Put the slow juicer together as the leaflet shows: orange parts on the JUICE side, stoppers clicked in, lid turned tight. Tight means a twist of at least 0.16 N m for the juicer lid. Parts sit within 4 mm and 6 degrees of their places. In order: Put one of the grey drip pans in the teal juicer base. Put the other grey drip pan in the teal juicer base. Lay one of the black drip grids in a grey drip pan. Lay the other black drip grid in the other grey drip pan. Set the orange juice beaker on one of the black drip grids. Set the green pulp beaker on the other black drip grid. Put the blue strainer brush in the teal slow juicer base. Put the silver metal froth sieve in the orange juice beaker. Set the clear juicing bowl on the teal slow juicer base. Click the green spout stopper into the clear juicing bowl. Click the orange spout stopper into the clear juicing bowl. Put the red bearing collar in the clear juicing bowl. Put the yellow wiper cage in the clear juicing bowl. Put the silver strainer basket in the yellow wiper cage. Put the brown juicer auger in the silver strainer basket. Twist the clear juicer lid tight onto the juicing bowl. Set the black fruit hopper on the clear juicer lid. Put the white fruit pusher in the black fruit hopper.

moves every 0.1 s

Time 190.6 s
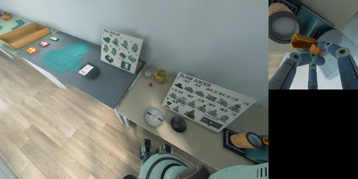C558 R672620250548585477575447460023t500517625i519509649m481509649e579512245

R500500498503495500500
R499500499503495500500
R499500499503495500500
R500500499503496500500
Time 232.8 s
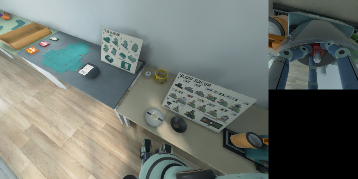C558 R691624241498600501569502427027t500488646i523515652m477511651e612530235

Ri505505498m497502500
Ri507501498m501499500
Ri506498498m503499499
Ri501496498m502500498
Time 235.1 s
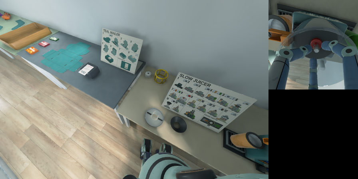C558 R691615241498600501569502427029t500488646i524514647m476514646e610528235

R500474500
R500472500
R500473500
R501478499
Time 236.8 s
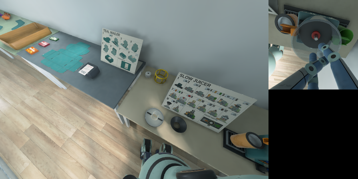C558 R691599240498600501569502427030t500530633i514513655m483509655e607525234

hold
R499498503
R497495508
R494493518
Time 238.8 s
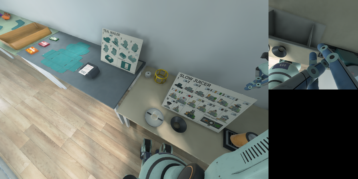C558 R645593319499600500575500434030t500534630i513513655m485508656e583520260

R467510541500499500500
R467513540501498500500
R467515538501498500500
R467518536
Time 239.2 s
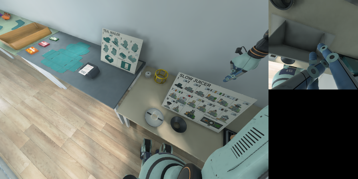C558 R630599337500600500577500436030t500534630i513513655m485508656e580524268

R468522535500499500500
R468525534
R467526534501498500500
R467525532
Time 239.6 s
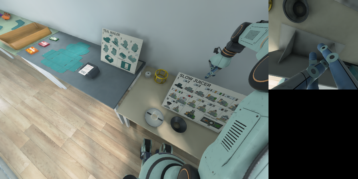C558 R616610352500600499578500438030t500534630i513513655m485508656e576529277

R466525531501499500500
R465524531501499500500
R464524531
R463524529500498500500
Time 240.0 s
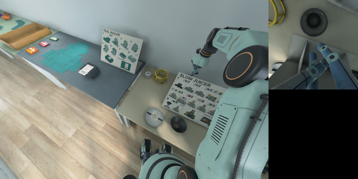C558 R601621366500600500579500438030t500534630i513513655m485508656e572537286

R463524528
R462524528501499500500
R461524527501499500500
R459524526
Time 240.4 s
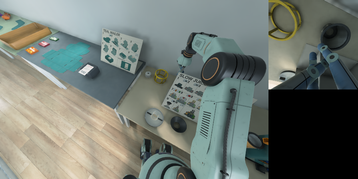C558 R584631378500600499580499440030t500534630i513513655m485508656e566547295

R459523525500499500500
R461522523
R464520520501499500500
R469517516
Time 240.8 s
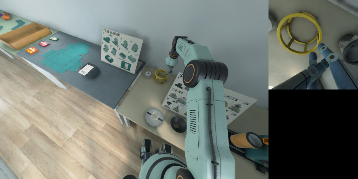C558 R567640387500600499581499441030t500534630i513513655m485508656e558559303

R477512511
R487507506
R495503503
R499500501
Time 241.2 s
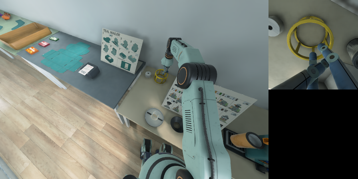C558 R562643390500600500581499441030t500534630i513513655m485508656e555565305

R500499500500499500500
hold
hold
R499507500501500501500
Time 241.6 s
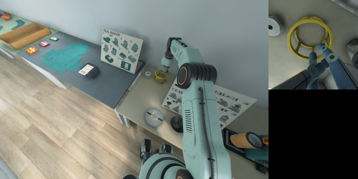C558 R562643390500600500581500442030t500534630i513513655m485508656e555565305

R498514500
R499517500
R499516500
R500509499
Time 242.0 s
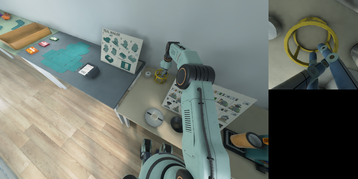C558 R561650390500600500581500442030t500534630i513513655m485508656e555567306

hold
hold
hold
Rt500490507i510501501m493505501
hold
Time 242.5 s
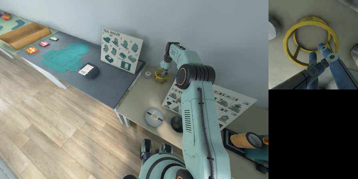C558 R561650390500600500581501442030t500532632i515513656m484509656e555566306

Rt500490507i510501500m493505500
Rt500494501i513506501m489506501
Rt500482510i518510501m484509501
Rt500475513i519511501m481511501
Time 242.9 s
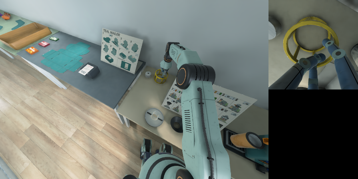C558 R561650390500600500581501442042t500518639i531518657m471517657e555566306

Rt500475512i519511499m483510499
Rt500473509i516509498m485509498
Rt500473507i513507497m486508498
Rt500472505i513506497m482509496
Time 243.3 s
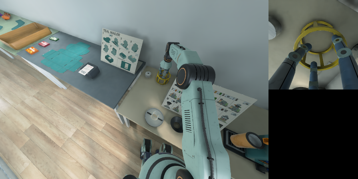C558 R561650390500600500581501442065t500483655i545528656m457528657e555566306

Rt500473502i515505497m479507496
Rt500473500i522505495m485500497
Rt500472500i519508496m485506496
Rt500472499i513510498m490508498
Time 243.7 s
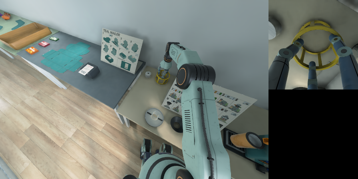C558 R561650390500600500581501442072t500466656i544521656m456522657e555566306

Rt500472498i516516496m487513496
Rt500472498
Rt500472496i518514496m482514496
Ri518513496m483514497
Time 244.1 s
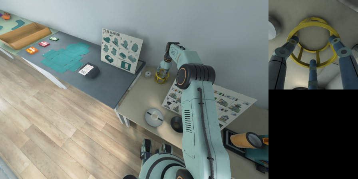C558 R561650390500600500581501442074t500455656i541523657m463521657e555566306

Rt500472495i517514496m483516497
Ri517515496m484517497
Rt500472495i516517497m484517497
Rt500472494i515518497m484517497
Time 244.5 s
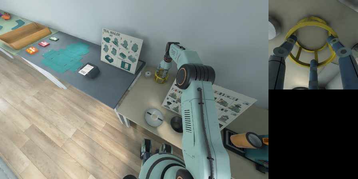C558 R562650390500600500581500442074t500451656i538521656m463522657e555567306

hold
hold
R500495501
R500489501
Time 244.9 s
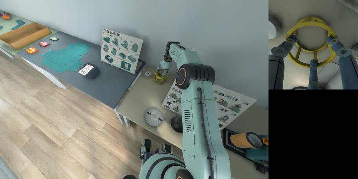C558 R561648390500600500581500442074t500451655i537521656m463522657e555566306

R500485500
R500486500
R500491500
hold
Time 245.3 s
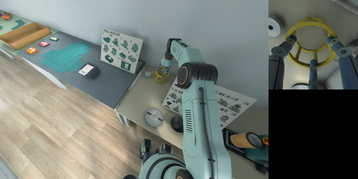C558 R561644390500600500581501442074t500451655i537521656m463522657e555564305

hold
R500500500
R501499500
R505494498
R510486495500502500500
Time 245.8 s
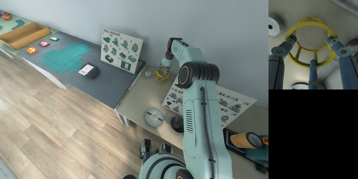C558 R563642389500600500581501442074t500451655i537521656m463522657e555563305

R518476491500504500500
R524468488500504500500
R529464486500505500500
R532462484499506500500
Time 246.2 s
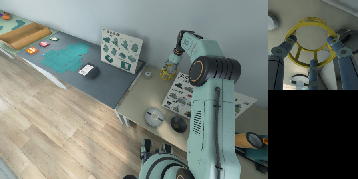C558 R574628384500600501577501436074t500451655i537521656m463522657e560553300

R534463481499507500500
R536465479500507500500
R536466477499508500500
R536467476499508500500
